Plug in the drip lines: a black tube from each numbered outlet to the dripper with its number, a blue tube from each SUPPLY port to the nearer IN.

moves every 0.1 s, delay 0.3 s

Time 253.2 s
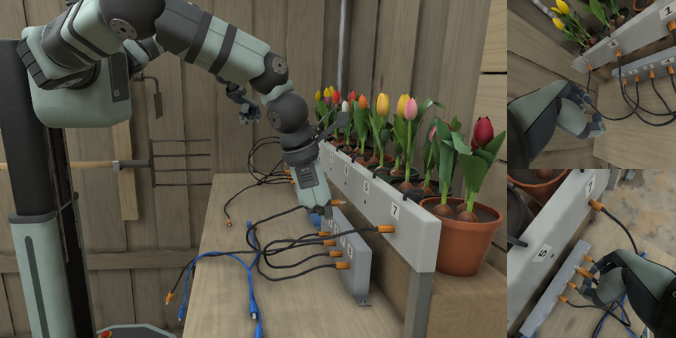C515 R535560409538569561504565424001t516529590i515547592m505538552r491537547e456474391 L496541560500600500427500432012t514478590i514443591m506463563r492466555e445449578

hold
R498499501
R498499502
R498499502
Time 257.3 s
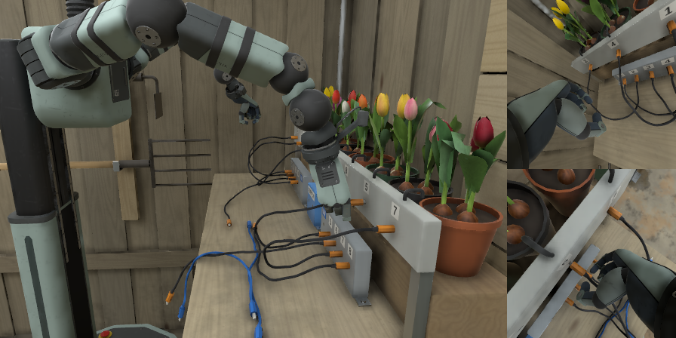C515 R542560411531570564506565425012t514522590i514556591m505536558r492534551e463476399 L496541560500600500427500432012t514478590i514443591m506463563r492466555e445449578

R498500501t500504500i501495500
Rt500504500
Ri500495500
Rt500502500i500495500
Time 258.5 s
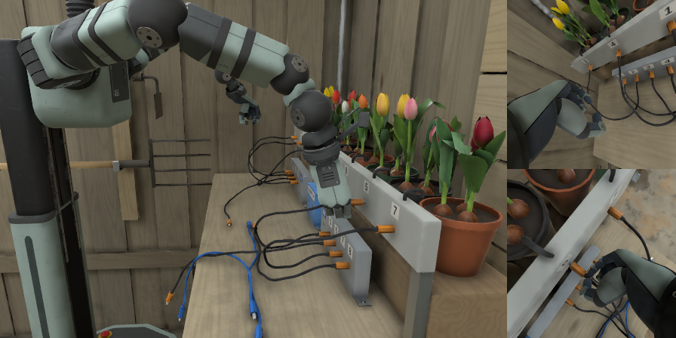C515 R542560411531571564506565424000t514529591i516546592m505536563r492534555e463477399 L496541560500600500427500432012t514478590i514443591m506463563r492466555e445449578

R508497503t503512492i503487492m500500497r500500498
R509496503t504518488i504481487
R511495504m500500497r500500498
R513494505m500500497r500500498
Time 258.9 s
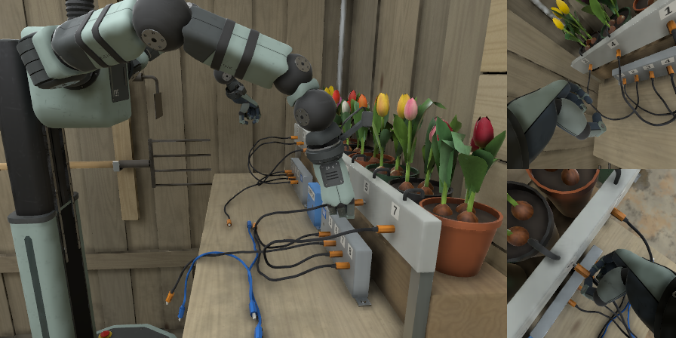C515 R544560411531571563505565424000t513532591i515548592m505536562r492534555e464477402 L496541560500600500427500432012t514478590i514443591m506463563r492466555e445449578

R514493505r500500498
R513495505m500500497r500500498
hold
Rm500500497r500500498
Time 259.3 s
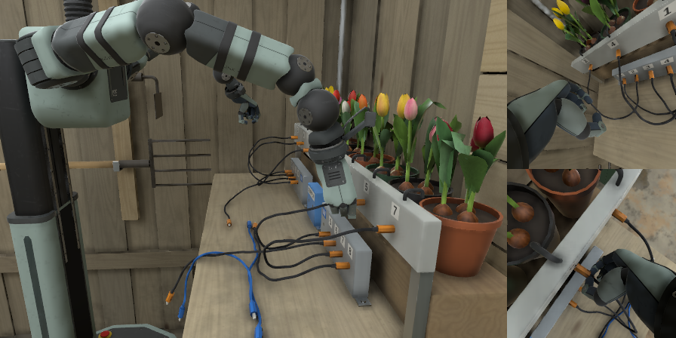C515 R545560411531571563505565424000t513533590i515547591m506536558r492534553e466479404 L496541560500600500427500432012t514478590i514443591m506463563r492466555e445450578

hold
hold
R510495503t504515490i504484489r500500499
R507495503t503507495i502491494m500500502r500500501
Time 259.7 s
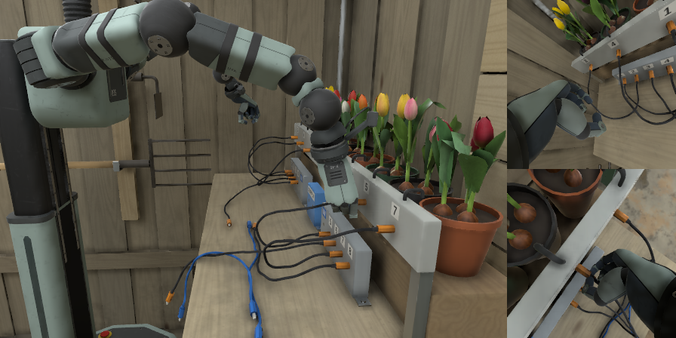C515 R546560411531571563504565424000t513533589i515547591m506537555r492534550e467480406 L496541560500600500427500432012t514478590i514443591m506463563r492466555e446450578

R505496502t502495500i500503499m500500505r500500505
R503497502t501489501i499509501m500500507r500499505
R500497501t501489502i499510501r500500505
R494497499t501491502i499507501m500500504
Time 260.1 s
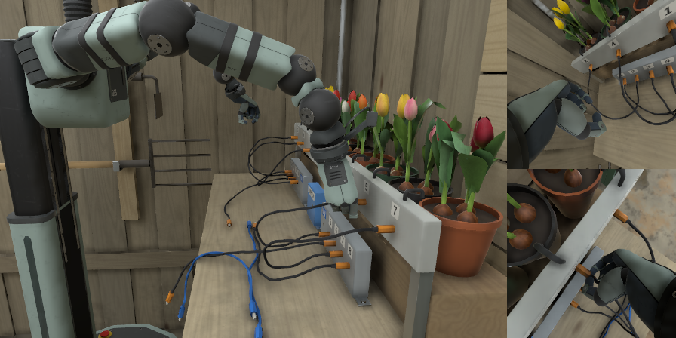C515 R545560411531571563504565424000t513533589i515547591m506536554r492534549e466479405 L496541560500600500427500432012t514478590i514443591m506463563r492466555e446450578

R488492494t500497500i499503500
R485488490i500499500
R485488490499498501500t500501500
R486491492497494503500t500501500
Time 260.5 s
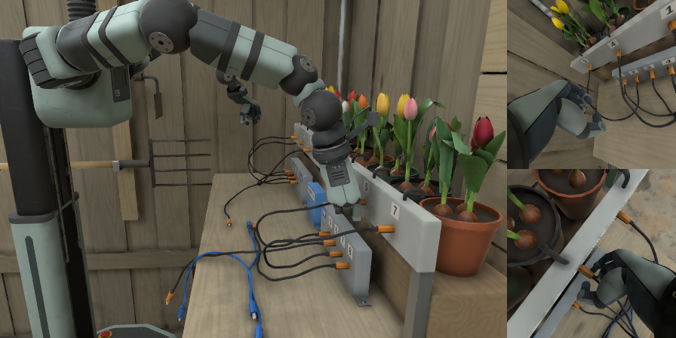C515 R546560412531571564506565424012t514522591i514558592m506536562r492534555e465478403 L497541561499600500427499432012t514478590i514443591m506463563r492466555e445450578

R486494495495490504500
R485494497494486506500
R484494497492484506500
R483494497492484506500
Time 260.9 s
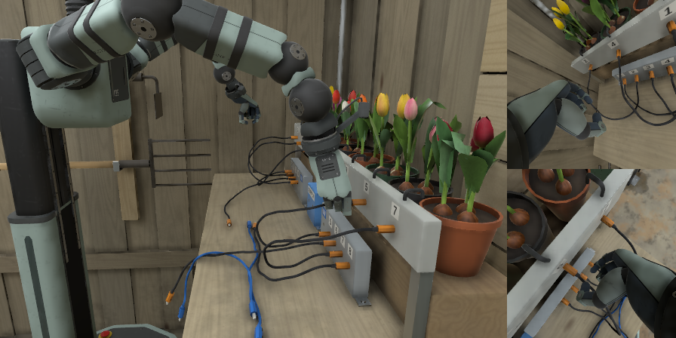C515 R540556407528572563508564424012t514522591i514557592m506536563r492534556e461473398 L496541560500600500427500432012t514478590i514443591m506463563r492466555e445449578

R482494498491485506500
R483493498491484505500
R483493497491484505500e500492506
R483492497491484505500
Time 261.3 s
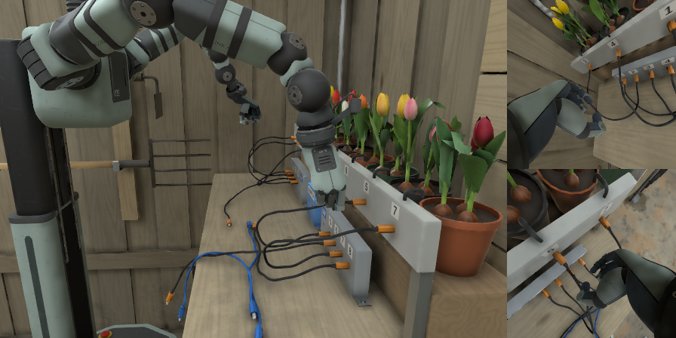C515 R533554405508580559520557420012t514522590i514557592m506536563r492534556e461468400 L497541560499600500427499432012t514478590i514443591m506463563r492466555e445449578

R483490497490484504500
R482489497490484503500
R481489497490485502500
R482489498490485502500
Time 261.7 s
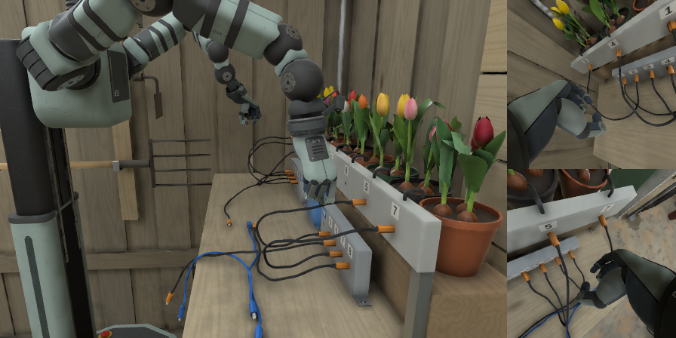C515 R526551404488587548535549420012t514522590i514557592m506536563r492534556e460463402 L497541560499600500427499432012t514478590i514443591m506463563r492466555e445449578

R483489498490484502500
R483491497490484502500
R484493497490484501500
R484495497490484500500
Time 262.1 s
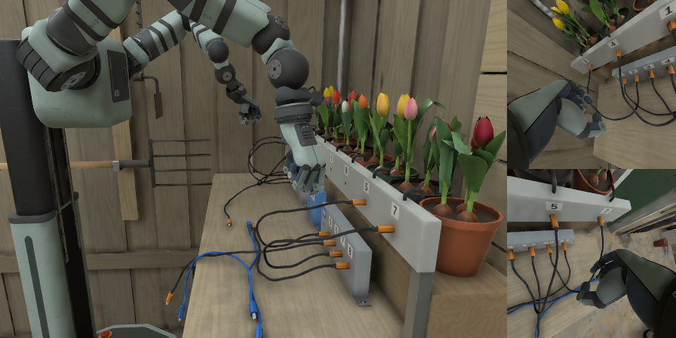C515 R518547402476592530552539424012t514522590i514557592m506536563r492534556e457456403 L496541560500600500427499432012t514478590i514443591m506463563r492466555e445449578

R484496496490485500500
R484498496490485499500
R484500496490484498500
R484502495490484498500
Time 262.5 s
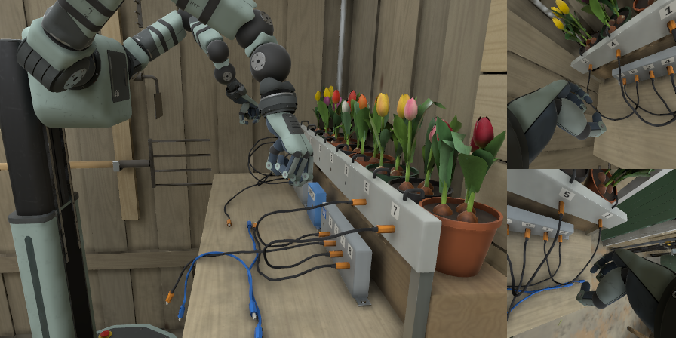C515 R512544400469595510569529433012t514522590i514557592m506536563r492534556e453450404 L497541560499600500427499432012t514478590i514443591m506463563r492466555e445449578

R484503494490485498500
R484505494490485497500
R484507493490484497500
R484509493491484496500
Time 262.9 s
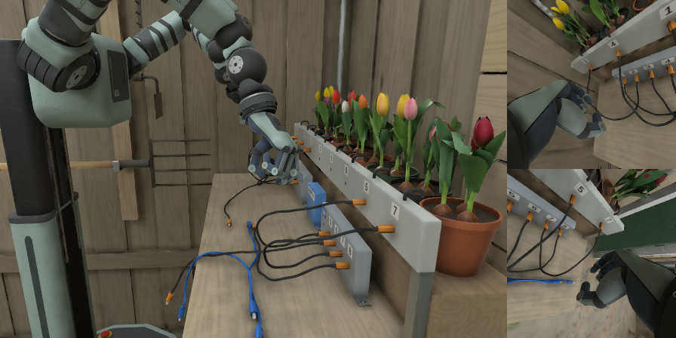C515 R505544397471595488583518448012t514522590i514557592m506536563r492534556e449445403 L497541560499600500427499432012t514478590i514443591m506463563r492466555e445449578

R484511493491484496500
R484512492491485495500
R486512492492485495500e496510484
R487513493492484494500
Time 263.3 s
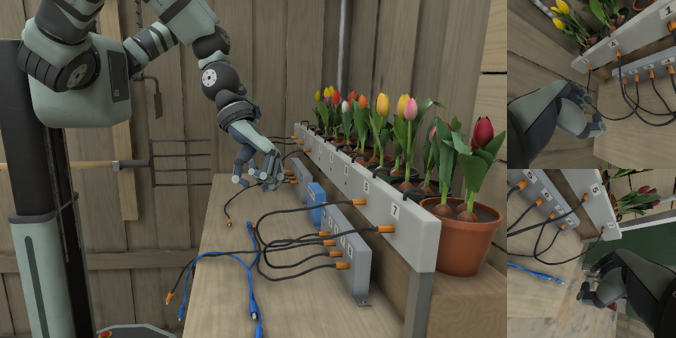C515 R499547393481593469594508467012t514522590i514557592m506536563r492534556e446444401 L497541560499600500427499432012t514478590i514443591m506463563r492466555e445449578

R488514493492484493500
R489516494492485493500
R490522493494487495500
R491529493496491496500
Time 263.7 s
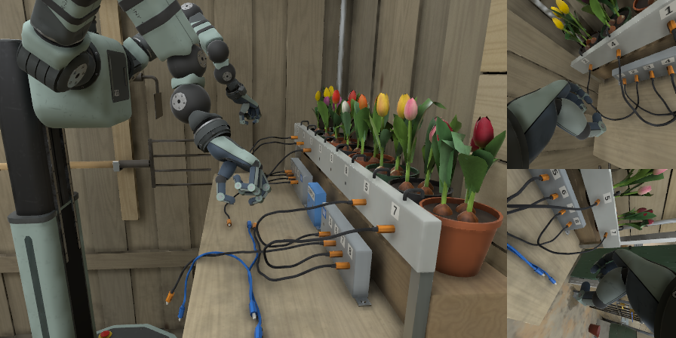C515 R494553390497589454599498489012t514522590i514557592m506536563r492534556e444447395 L497541560499600500427499432012t514478590i514443591m506463563r492466555e445450578

R496539493497495497500
R503548495
R510550498e525546501
R513546501
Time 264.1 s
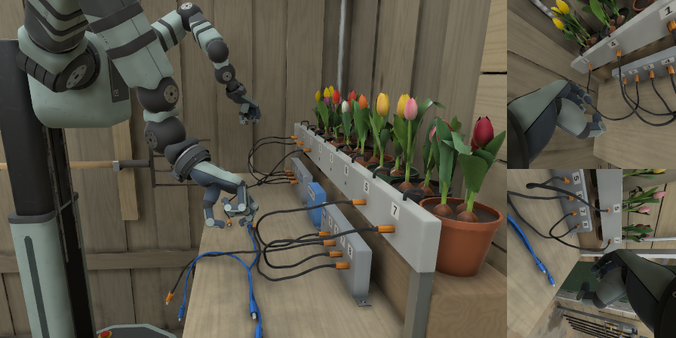C515 R490562386513584448599490508012t514522590i514557592m506536563r492534556e441457384 L496541560500600500427499432012t514478590i514443591m506463563r492466555e445450578

R512535502
R509523503501500500500
R504511502
R501504501
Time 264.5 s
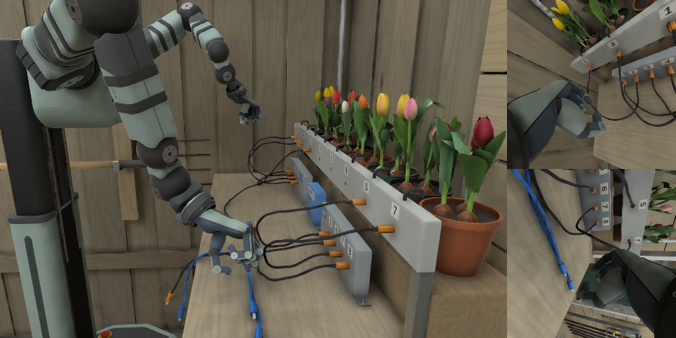C515 R494583384514583446599490510012t514522590i514557592m506536563r492534556e450476383 L497541560499600500427499432012t514478590i514443591m506463563r492466555e445450578

hold
hold
hold
R504508499499499502500t500503500i500497500
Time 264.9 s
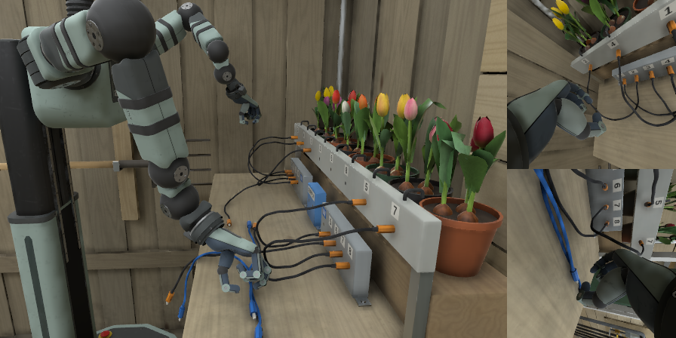C515 R496590385514584447599490510012t514522590i514557592m506536563r492534556e454482385 L496541560500600500427500432012t514478590i514443591m506463563r492466555e445449578

R508516498498499504500t500501499i500498499m500500499r500500499
R506517498498499504500t500505498i501495498m500500498r500500498
R501513499t500501500i500499500m499500500r500500499
R496507500t500502500i500498500
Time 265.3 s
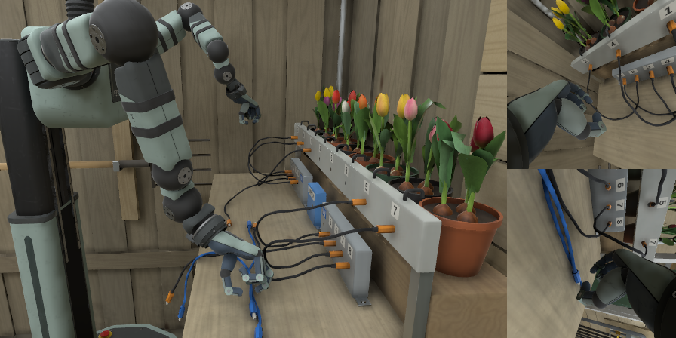C515 R498592385513583446599492511010t514523590i514555592m506536563r492534556e454483386 L496541560500600500427500432012t514478590i514443591m506463563r492466555e445449578

R492502500t500498501i500501501m500500501r500500501
R490499499t500499501
R490500499499500500500
R493502500
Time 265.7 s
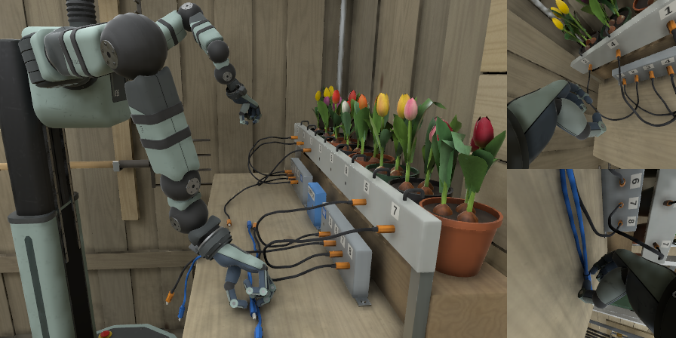C515 R498597384511583446599495512006t514526590i515553591m505536562r492534555e456488388 L497541560499600500427499432012t514478590i514443591m506463563r492466555e445449578

R495505500t500501500i500499500
R497504500t500505500i499500500
R499502500
R500501500
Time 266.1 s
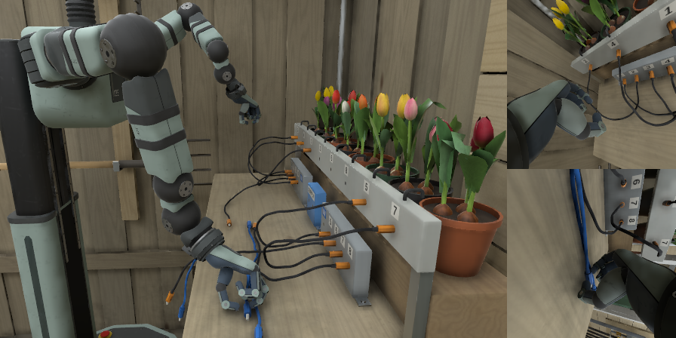C515 R495598384511583445599495512008t514525591i515554591m505536562r492534555e456488388 L496541560500600500427500432012t514478590i514443591m506463563r492466555e445449578

hold
hold
Rt501502500
hold
